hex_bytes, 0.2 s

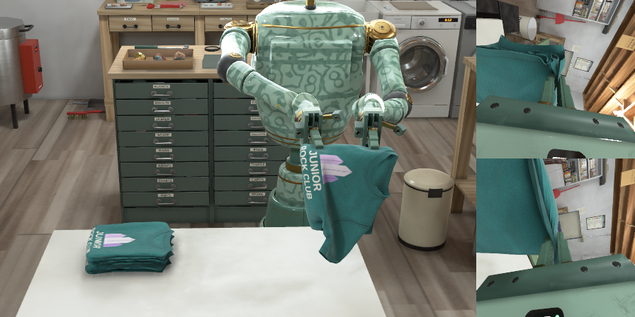R 208 642 1613, 11 17 -98, 1 -98 -17, 9. L 350 643 1616, -9 18 -98, -3 -98 -18, 7. Base. Camera 1803, 0 38 92, 100 -1 0

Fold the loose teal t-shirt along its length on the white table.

800800800800800800EED800800800800800800F048B0800800
